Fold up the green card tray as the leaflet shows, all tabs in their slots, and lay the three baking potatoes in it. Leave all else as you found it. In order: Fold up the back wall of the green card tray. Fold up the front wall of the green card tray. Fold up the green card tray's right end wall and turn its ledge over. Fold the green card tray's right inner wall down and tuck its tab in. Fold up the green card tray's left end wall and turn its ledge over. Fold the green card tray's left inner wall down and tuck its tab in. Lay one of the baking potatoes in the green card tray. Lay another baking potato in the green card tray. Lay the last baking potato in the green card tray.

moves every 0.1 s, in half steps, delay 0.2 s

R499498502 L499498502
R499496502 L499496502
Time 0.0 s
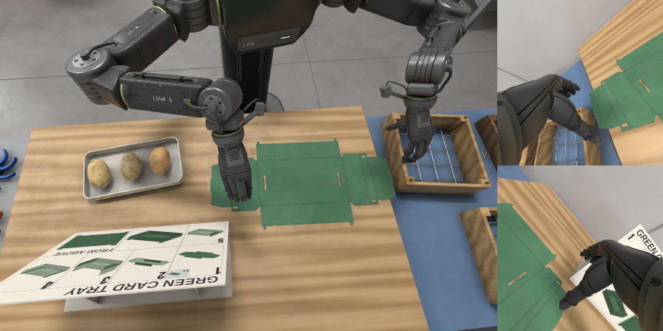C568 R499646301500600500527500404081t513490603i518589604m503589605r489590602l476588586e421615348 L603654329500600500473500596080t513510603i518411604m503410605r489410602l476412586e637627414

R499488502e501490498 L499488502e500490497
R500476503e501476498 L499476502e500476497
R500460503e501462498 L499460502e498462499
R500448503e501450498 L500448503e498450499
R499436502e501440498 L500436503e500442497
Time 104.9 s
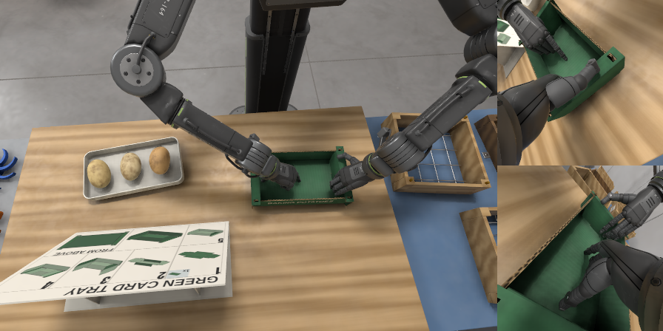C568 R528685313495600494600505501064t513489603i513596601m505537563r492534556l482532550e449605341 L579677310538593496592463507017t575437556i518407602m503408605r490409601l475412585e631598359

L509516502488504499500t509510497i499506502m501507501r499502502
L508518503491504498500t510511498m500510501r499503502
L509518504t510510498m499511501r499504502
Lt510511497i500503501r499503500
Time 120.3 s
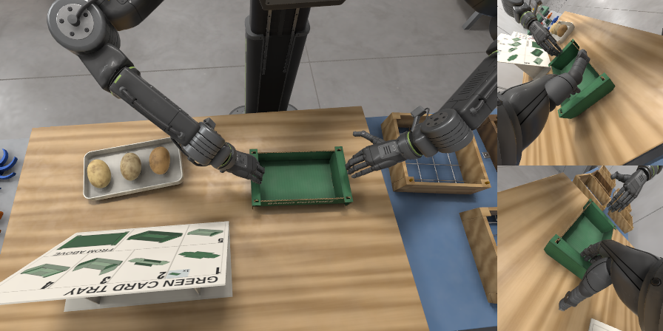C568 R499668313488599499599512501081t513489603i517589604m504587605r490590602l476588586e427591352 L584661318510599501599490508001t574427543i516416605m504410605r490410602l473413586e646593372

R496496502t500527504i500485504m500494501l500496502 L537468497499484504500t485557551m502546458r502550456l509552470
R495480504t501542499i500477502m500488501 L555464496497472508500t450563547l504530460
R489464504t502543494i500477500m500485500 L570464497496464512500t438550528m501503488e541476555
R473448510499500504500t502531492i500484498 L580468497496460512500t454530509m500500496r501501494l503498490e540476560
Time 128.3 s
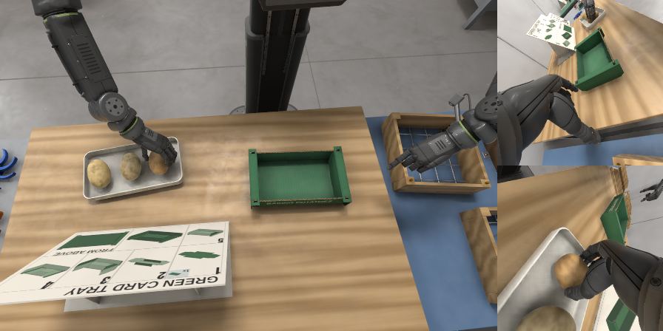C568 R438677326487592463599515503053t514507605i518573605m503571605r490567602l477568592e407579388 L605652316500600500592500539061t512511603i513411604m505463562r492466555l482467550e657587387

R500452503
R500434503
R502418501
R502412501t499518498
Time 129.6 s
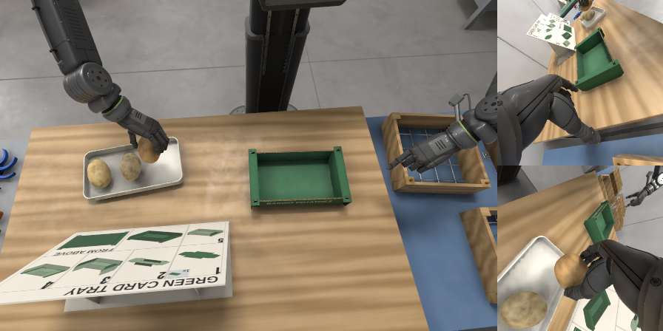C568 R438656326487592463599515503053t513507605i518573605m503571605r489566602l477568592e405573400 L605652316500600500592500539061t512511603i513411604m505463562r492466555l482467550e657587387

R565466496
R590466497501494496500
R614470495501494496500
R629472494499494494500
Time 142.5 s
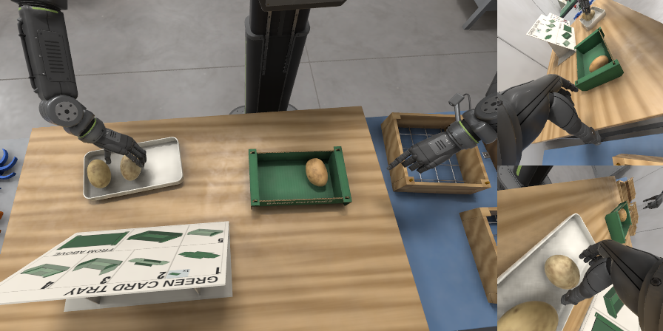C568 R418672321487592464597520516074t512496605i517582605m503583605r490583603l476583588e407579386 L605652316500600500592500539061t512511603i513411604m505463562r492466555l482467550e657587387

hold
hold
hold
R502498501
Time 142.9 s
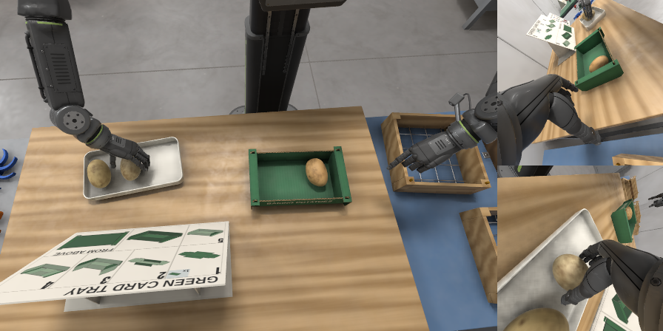C568 R418677321487592463597520516074t512496605i517582605m503583605r490583603l476583588e408580383 L605652316500600500592500539061t512511603i513411604m505463562r492466555l482467550e657587387

hold
Rt500503500i500497500m500498500r500499500l501489503
Rt500508500i500492500m500492500r500493500l501486503
Rt500512500i500488500m500488500r500490500
Rt500511500i500488500m500488500r500490500l500492501
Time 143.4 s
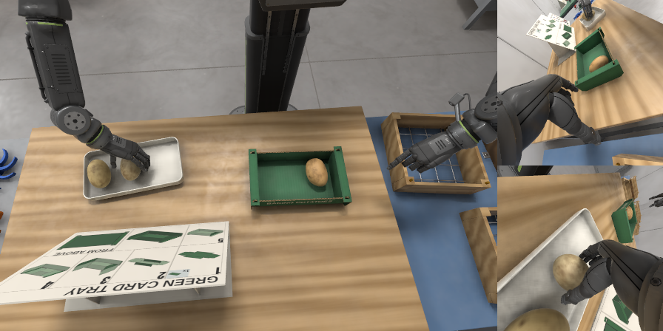C568 R418678321487592463597521516068t513499605i517579605m503580605r490581603l477574591e408580383 L605652316500600500592500539061t512511603i513411604m505463562r492466555l482467550e657587387

Rt500511500i500489500m500488500r500489500
Rt500502500i500499500m500501500r500494500l500501500
Rt501509500i500497500m500501500
Rt501517499i500494500m500500499
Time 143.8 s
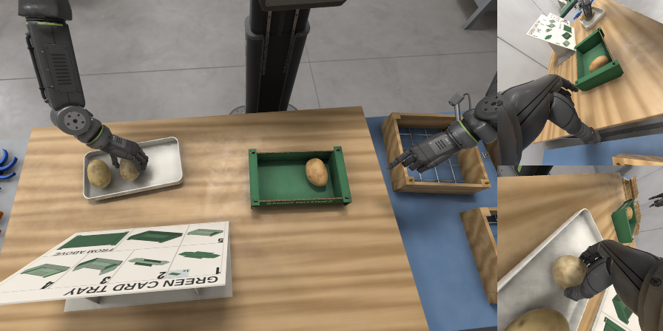C568 R418677321487592463597520516051t513506605i517570606m503569606r490568603l477567592e408580383 L605652316500600500592500539061t512511603i513411604m505463562r492466555l482467550e657587387

Rt501518498i500492499m500497499
Rt501519498i500489499m500494499r500499499l500499500
Ri500488499r500497499l500497500
hold
R502496501
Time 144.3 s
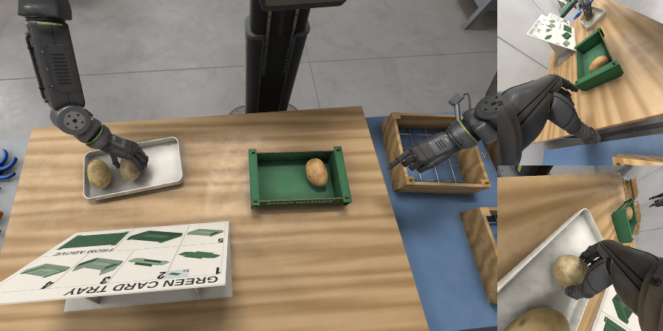C568 R418677321486592463597521516050t512508605i518571605m503571605r490568602l477569592e408580383 L605652316500600500592500539061t512511603i513411604m505463562r492466555l482467550e657587387

R500490503
R500482503
R500466503
R500450503
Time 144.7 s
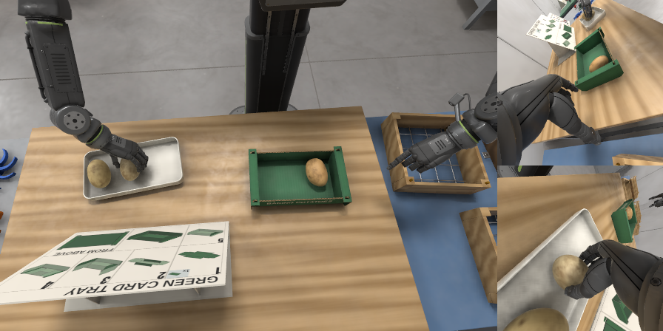C568 R418677321486592464597521516050t513508605i518571605m503570605r490567602l477566592e408580384 L605652316500600500592500539061t512511603i513411604m505463562r492466555l482467550e657587387

R502430501
R502418501
R502412501
R500416503
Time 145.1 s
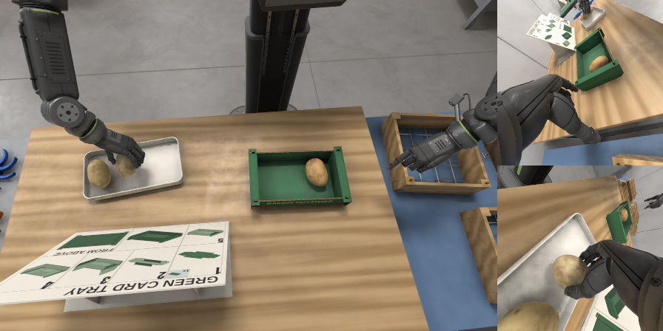C568 R418667321486592463597521516050t513508605i518571605m503570605r490567602l477566592e407577390 L605652316500600500592500539061t512511603i513411604m505463562r492466555l482467550e657587387

R500440503
R500466503
hold
hold
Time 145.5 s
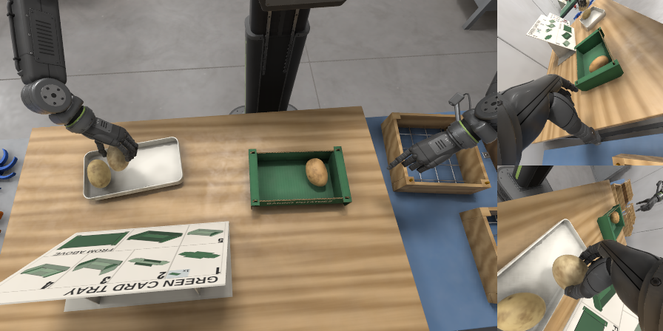C568 R418657321486592463597521516050t513508605i518571605m503570605r490567602l477566592e406575395 L605652316500600500592500539061t512511603i513411604m505463562r492466555l482467550e657587387

R502496501
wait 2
R512488501498502499500
R527476500500504497500
R554468501498506496500e498502516 Le498502499
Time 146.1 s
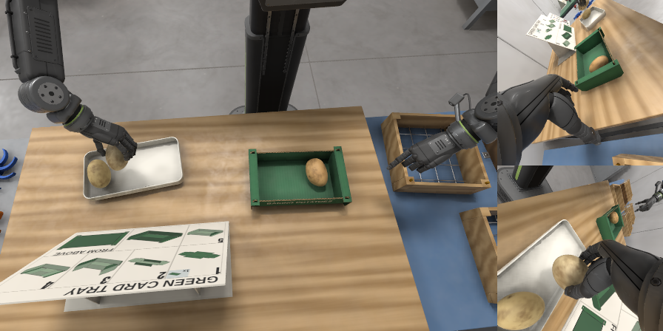C568 R418656321487592463597520516050t513508605i518571605m503570605r490567602l477566592e406575395 L605652316500600500592500539061t512511603i513411604m505463562r492466555l482467550e657587387

R581466498499510494500
R608468498498510493500
R627470497499512492500
R640472497499512492500
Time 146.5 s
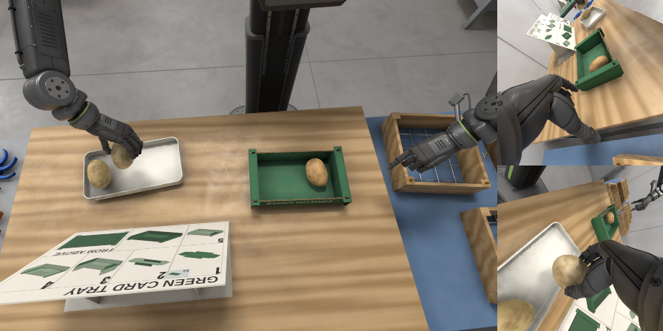C568 R426652320487592464598519512050t513508605i518571605m503570605r490567602l477566592e406574397 L605652316500600500592500539061t512511603i513411604m505463562r492466555l482467550e657587387

R644476498499512492500
R647480497499510492500
R648484498499510492500
R648486498497510490500
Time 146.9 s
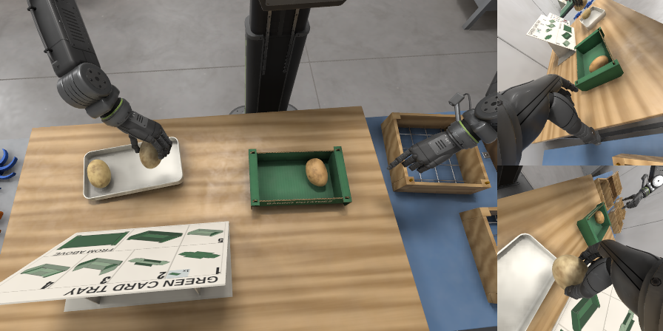C568 R448648320488592464599515505050t513508605i518571605m503570605r490567602l477566592e406575394 L605652316500600500592500539061t512511603i513411604m505463562r492466555l482467550e657588387

R648488498497512490500
R648492498497512490500
R648494498497512490500
R650498500497512490500e540522393
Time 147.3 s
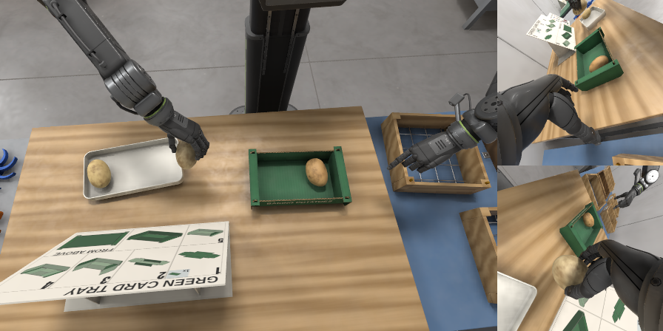C568 R474646318489593464599511498049t513508605i518571605m503570605r490566602l477566592e408577383 L605652316500600500592500539061t512511603i513411604m505463562r492466555l482467550e657588387

R648504498497512490500
R647510497497514490500
R647518497497514490500
R640532497497516490500
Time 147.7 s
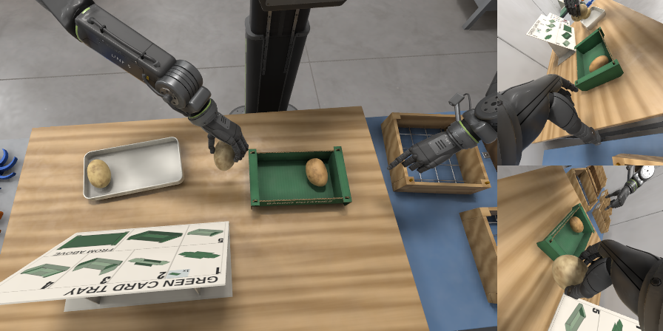C568 R495647318490593464599507492049t513508605i518571605m503570605r490566602l477566592e416582365 L605652316500600500592500539061t512511603i513411604m505463562r492466555l482467550e657588388

R628550498497516488500
R604568500497514490500
R576584502t500518497i498488499m501495499
R545588503
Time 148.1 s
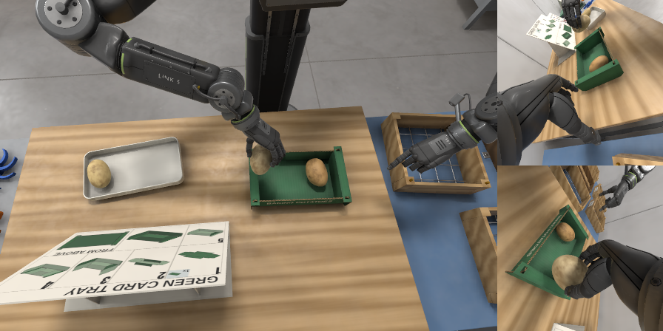C568 R517653317492593464599502483049t513509605i518571605m503570605r490566602l477566592e429593351 L605652316500600500592500539061t512511603i513411604m505463562r492466555l482467550e657588388

R522584504
R508576503
R500568503
R499556502
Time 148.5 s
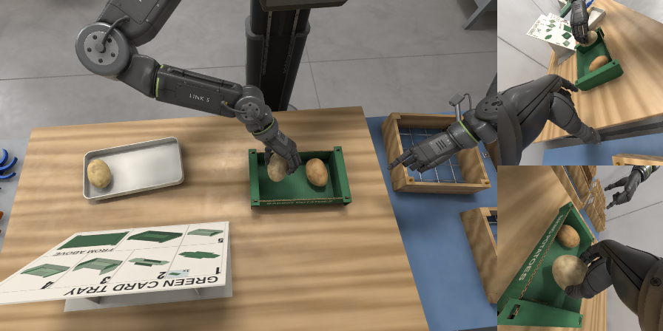C568 R525666317493593464598500481049t513509605i517571605m503570605r490566602l477566592e435603349 L605652316500600500592500539061t512511603i513411604m505463562r492466555l482467550e657588388

R499544502
R499530502
R498520503
hold
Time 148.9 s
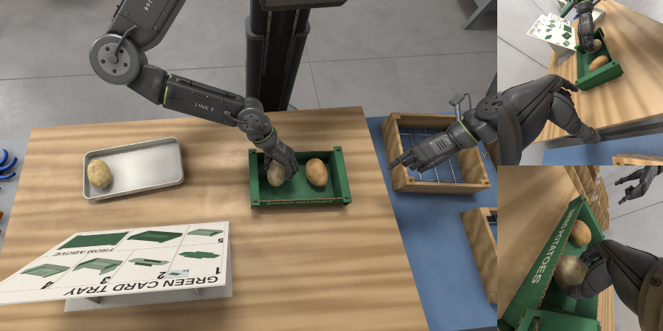C568 R525676317493593464598500481049t513509604i517571605m503570605r490566602l477566592e437607350 L605652316500600500592500539061t512511603i513411604m505463562r492466555l482467550e657588388

R499504502
hold
hold
hold
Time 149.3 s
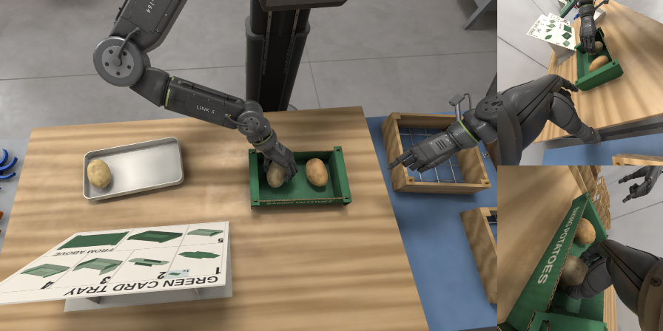C568 R525677317493593463598500481049t512509604i517571605m503570605r490566602l477566592e437608350 L605652316500600500592500539061t512511603i513411604m505463562r492466555l482467550e657588388

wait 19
Rt501517498i500489499r500499501
Rt500508500i500495500m500498500
Rt500499500i499500500m500501500r500500499
Ri500501500r500501499l500501500
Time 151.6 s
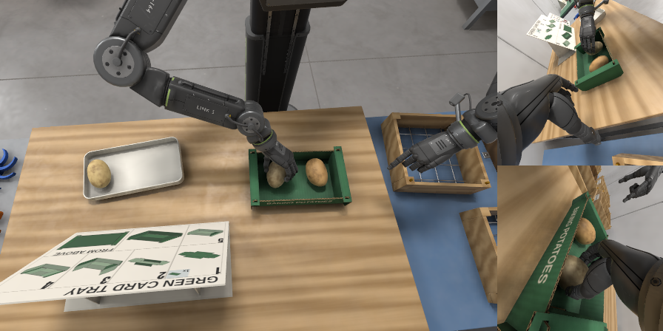C568 R525677317493593464598500481050t512508604i517571605m503570605r490567603l477566592e437608350 L605652316500600500592500539061t512511603i513411604m505463562r492466555l482467550e657588388

Rt500499500i500502500m500502500r500502499l500502500
Rt500498500i500502500m500502500r500503500l500503500
Rt501497500i500503500m500503500r500504500l500504500
Rt501497500i500503500m500503500r500504500l500504500
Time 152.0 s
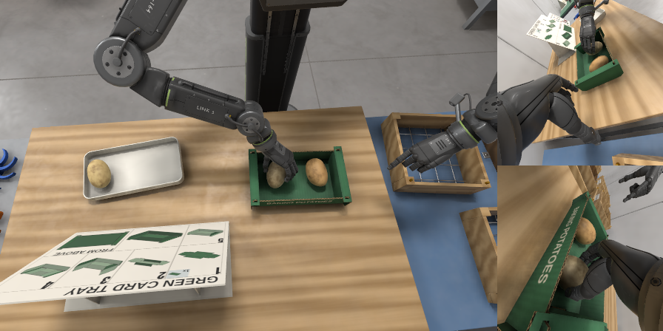C568 R525677317493593464598500481054t512506604i517573605m503572605r490568602l477568592e437608351 L605652316500600500592500539061t512511603i513411604m505463562r492466555l482467550e657588388

Ri500501500
hold
Rt500499500
R499498502
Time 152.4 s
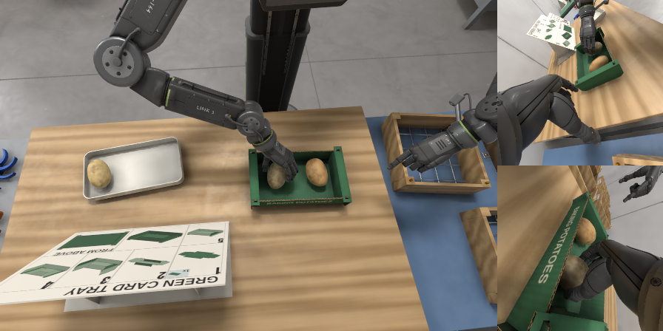C568 R525677317493593464598500481060t512503604i517575605m503575605r490572601l477572592e437608350 L605652316500600500592500539061t512511603i513411604m505463562r492466555l482467550e657588388

R499496502
R499488502
R499476502
R499460502e492474491
R497444500e488466489
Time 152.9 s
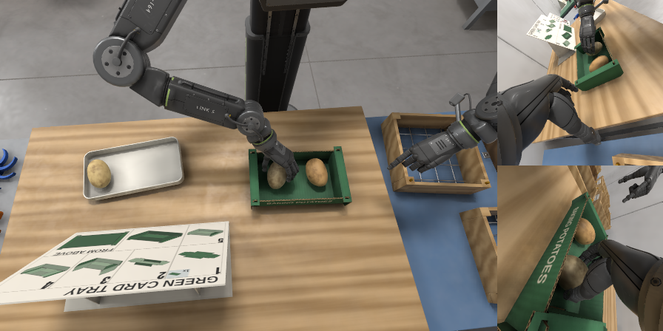C568 R525676317493593464598500481060t512503604i517575605m503575605r490572601l477572592e437607350 L605652316500600500592500539061t512511603i513411604m505463562r492466555l482467550e657588388

R489432502r500503500l500503500e480456493
R478426503i501500500
R450426503500498500500l501502500
R422430501500494503500l500502500
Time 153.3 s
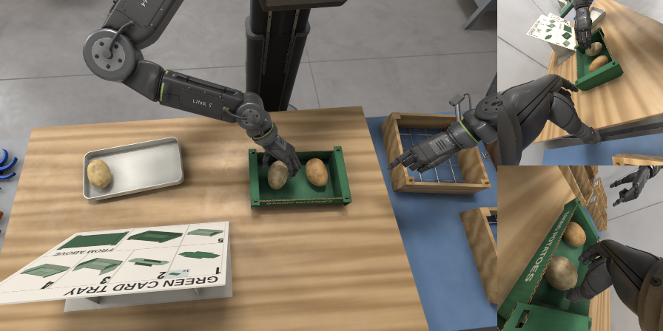C568 R524666317493593463598500481060t512503604i517575605m503575605r489574602l477575592e434601349 L605652316500600500592500539061t512511603i513411604m505463562r492466555l482467550e657587388

R393438503501492506500r500501501
R376446502500488507500
R366456502500488510500t500501500
R362462502500486510500
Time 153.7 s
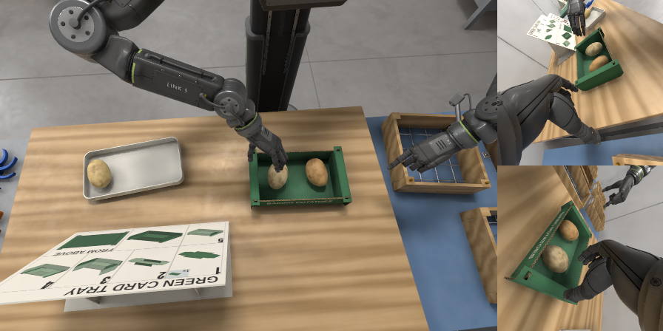C568 R509656317492593463599502485060t512503604i517575605m503575605r489576602l477575592e423589357 L605652316500600500592500539061t512511603i513411604m505463562r492466555l482467550e657587388

R359470502500486510500
R356474502501486508500
R354478501500488507500
R354480501498488509500
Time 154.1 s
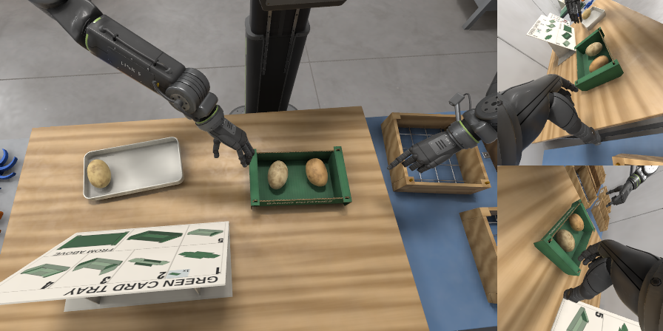C568 R487650317490592462599508493059t512503604i518575605m503575605r489576602l477575592e412580373 L605652316500600500592500539061t512511603i513411604m505463562r492466555l482467550e657587388

R353484500500488510500
R354486501500486510500
R353490503500486510500
R353492503500486510500
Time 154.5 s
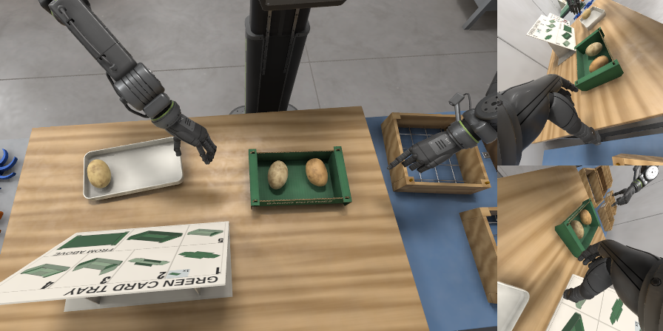C568 R464648317488591461599512500059t512503604i517575605m503575605r489576602l477575592e407576388 L605652316500600500592500539061t512511603i513411604m505463562r492466555l482467550e657587387

R352496502500486510500e496498542
R352498502499484512500e497500530
R352500502499484512500e499504522
R353502503499484512500
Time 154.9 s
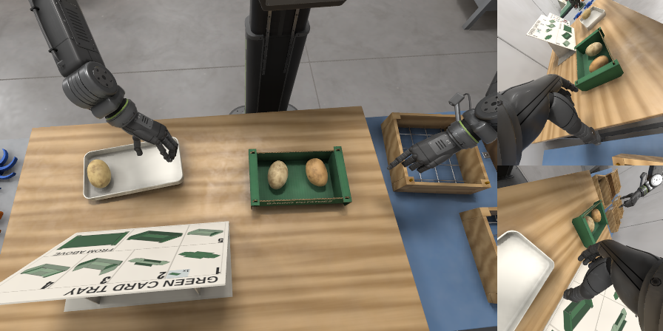C568 R440647317487591460598518508059t512503604i517575605m503575605r489576602l477575592e406575396 L605652316500600500592500539061t512511603i513411604m505463562r492466555l482467550e657588388

R358508504499486512500
R363512503500486513500
R373516503500486513500
R386518502500486513500
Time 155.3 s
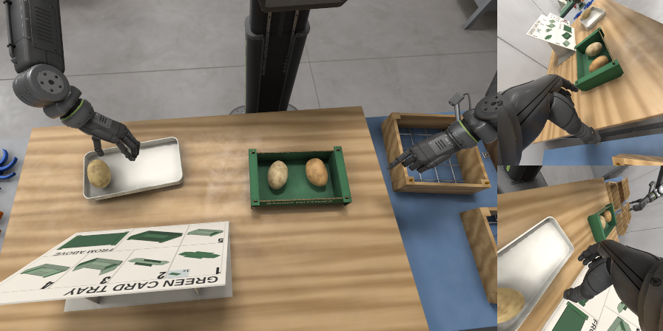C568 R417648317486590458596523516059t512503604i517575605m503575605r489576602l477575592e406575397 L605652316500600500592500539061t512511603i513411604m505463562r492466555l482467550e657588388

R403522503500488510500
R420526503500488510500
R440528503498490509500
R460528503500492507500
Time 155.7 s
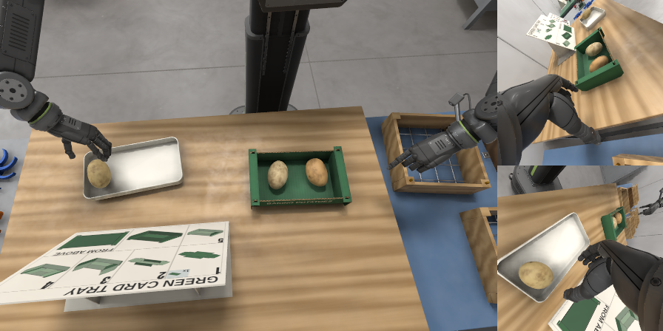C568 R401651317484589457593527523059t512503604i517575605m503575605r489576602l477575592e406576392 L605652316500600500592500539061t512511603i513411604m505463562r492466555l482467550e657588388

R478522503
hold
hold
hold
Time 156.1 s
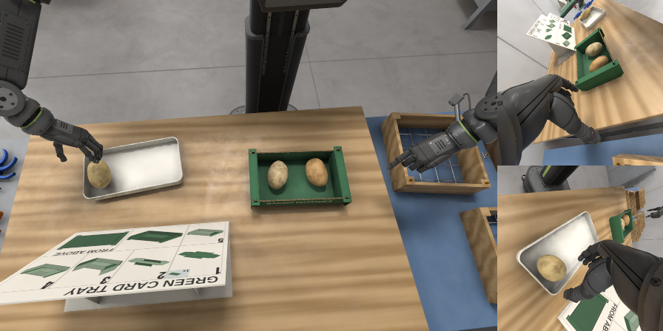C568 R395655317484588456592530526059t512503604i517575605m503575605r489576602l477575592e407577389 L605652316500600500592500539061t512511603i513411604m505463562r492466555l482467550e657588388

hold
R502502501l500502499e502492491
R501522498t500494500i500506500m500506500r500506500l500507497
R501544496t500493500i500507500m500507500r500507500
R499568494i500506500
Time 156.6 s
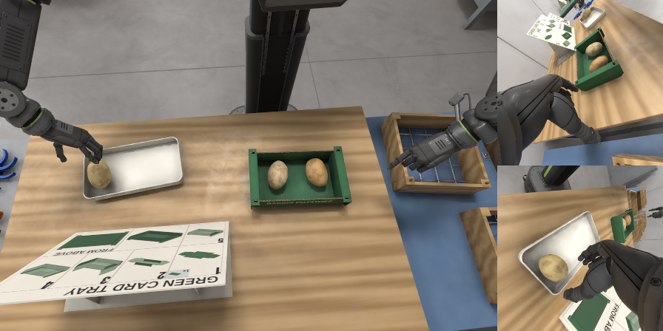C568 R395656317483588456592530526061t512502604i518576605m503577605r489577603l477576591e407576388 L605652316500600500592500539061t512511603i513411604m505463562r492466555l482467550e657587387

R498580496l499504498
R498580496
R500572500
R500560500499502502500
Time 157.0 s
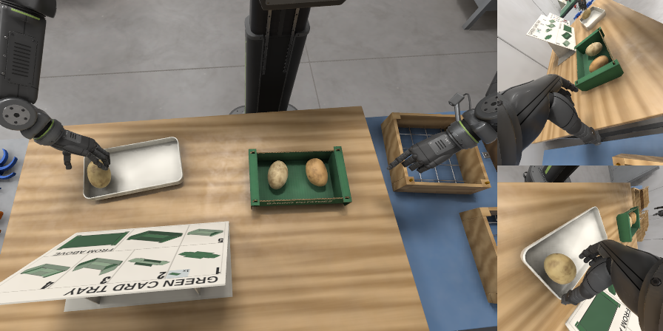C568 R395668316484589457592530526073t512496604i518582605m503582605r489583603l477580590e409580380 L605652316500600500592500539061t512511603i513411604m505463562r492466555l482467550e657587387

R500546503
R500530503
hold
hold
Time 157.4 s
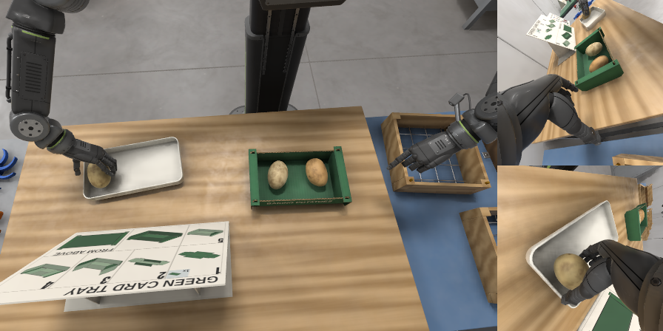C568 R395677315483588456592530526073t512496604i518582605m503582605r489583603l477580590e411584376 L605652316500600500592500539061t512511603i513411604m505463562r492466555l482467550e657587387

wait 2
Rt500503500i500497500m500497500r500498500l500496502
Rt500509500i500492500m500492500r500493500l500491502
Rt500512500i500488500m500488500r500489500l500488502
Rt500512500i500489500m500488500r500489500l500494500
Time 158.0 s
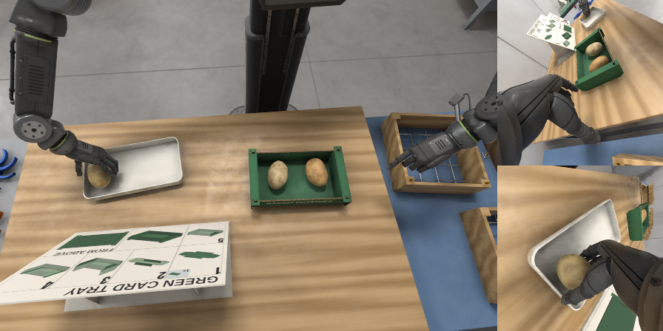C568 R395678315483588456592531525067t512500605i518579605m503579605r489580602l477576591e411585375 L605652316500600500592500539061t512511603i513411604m505463562r492466555l482467550e657587387

Rt500511500i500488500m500503500r500489500l500496500
Rt500505500i500499500m500501500r500497500l500502500
Rt501513499i500497500m500498499r500499500
Rt501519498i500494499m500494499r500498499
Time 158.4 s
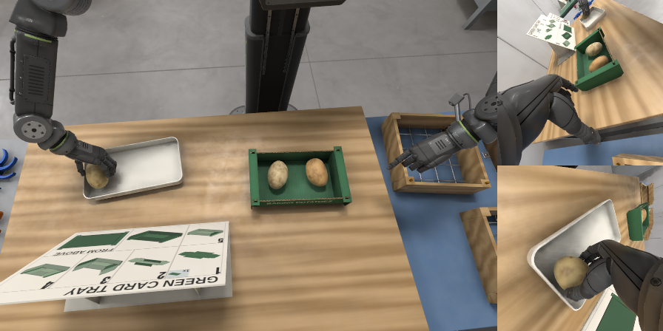C568 R395678315483588456592531526054t512506605i518571606m503574606r489569603l477568592e411585375 L605652316500600500592500539061t512511603i513411604m505463562r492466555l482467550e657587387

Ri500492500r500498499
Rt501519498i500489500m500493500l500497500
Rr501497500
Ri499489499
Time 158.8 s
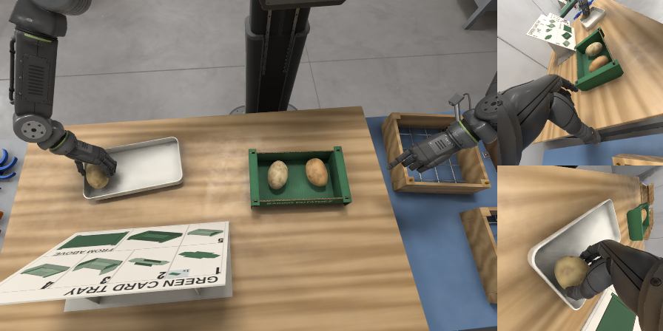C568 R395678315483588456592531525052t513508604i518571606m503573605r489570602l477568592e411585376 L605652316500600500592500539061t512511603i513411604m505463562r492466555l482467550e657587387

R502496501i499490499
R502490501
R502482501
R502466501
R500448503
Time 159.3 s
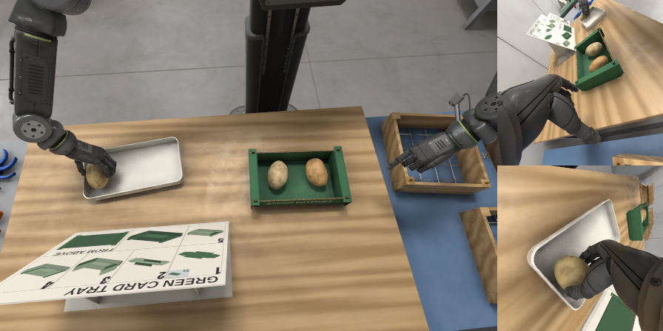C568 R395677315483588456592531525051t513508605i518571606m503572606r490569602l477567592e411584376 L605652316500600500592500539061t512511603i513411604m505463562r492466555l482467550e657587387

R500428503
R500416503
R500412503t499519497m501494499
R502416501
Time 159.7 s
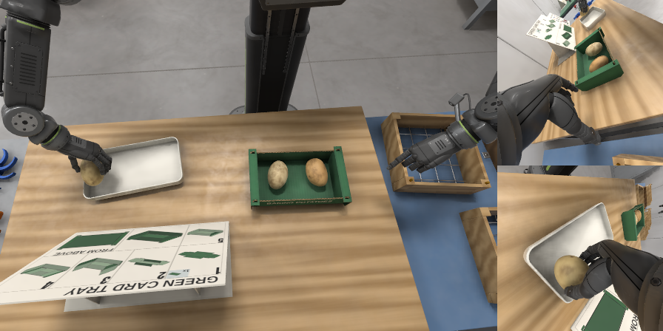C568 R395667315483588456592531525051t514508605i517571606m503572606r490569602l477567592e409580381 L605652316500600500592500539061t512511603i513411604m505463562r492466555l482467550e657587387

R502438501
hold
hold
hold
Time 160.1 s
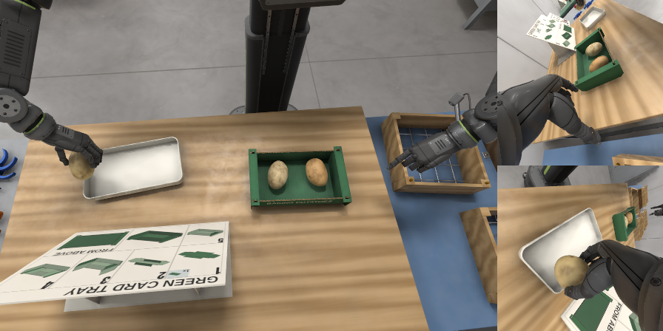C568 R395657315483588456592531525051t513508604i518571606m503573605r490569602l477567592e407576386 L605652316500600500592500539061t512511603i513411604m505463562r492466555l482467550e657587387

hold
hold
R520486503500502497500
R542474501501504496500
R571468498500506493500
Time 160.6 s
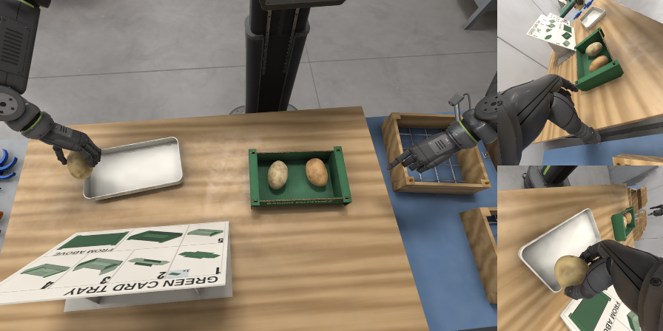C568 R395656315483588456592530525051t513508604i518571606m503573605r490569602l477567592e407576387 L605652316500600500592500539061t512511603i513411604m505463562r492466555l482467550e657587387

R597466497500508493500
R620470497500508493500
R635472496500508493500
R645476496502508491500
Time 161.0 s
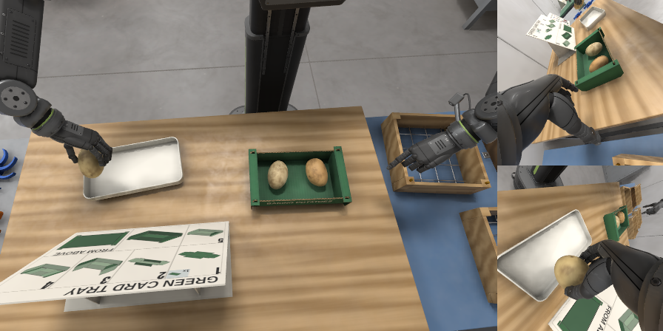C568 R409652314484589458594527522051t513508604i518571606m503573605r490569602l477567592e406574391 L605652316500600500592500539061t512511603i513411604m505463562r492466555l482467550e657587387

R648480496500508490500t498519498
R650482497500508490500
R650484497500506490500
R650486497500506490500
